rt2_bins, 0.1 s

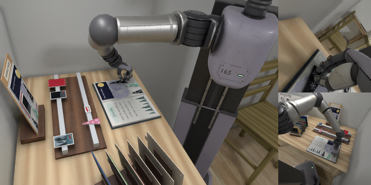R -56 -428 26, 0 0 -100, -68 74 0, 4, tips 13 31 104, 20 48 105, 5 48 105, -8 34 55. Base. Camera 764 -127 623, -77 -20 -61, -33 94 11

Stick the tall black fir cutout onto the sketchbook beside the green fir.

0 133 122 128 128 128 128 243 128 128 128 128 128 128 128 128 128 128 128 128 128 128 128
